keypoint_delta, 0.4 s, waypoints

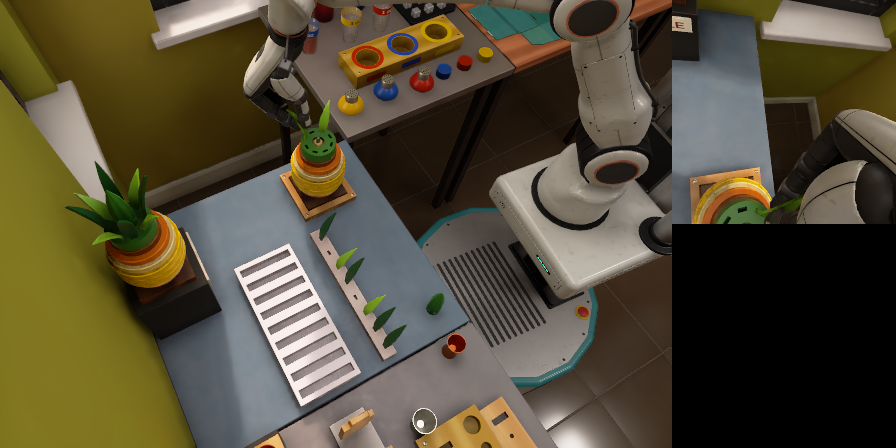R -45 762 645, 47 88 -7, -86 47 20, 0, tips 21 58 177, 23 77 178, 9 64 89, -15 61 80, -31 60 72. Base. Camera 982, 3 88 48, 100 -4 0

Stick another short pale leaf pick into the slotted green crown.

R497504492504498513504498514t501512496i501489496m500500500r500500500l501499500 B500500500
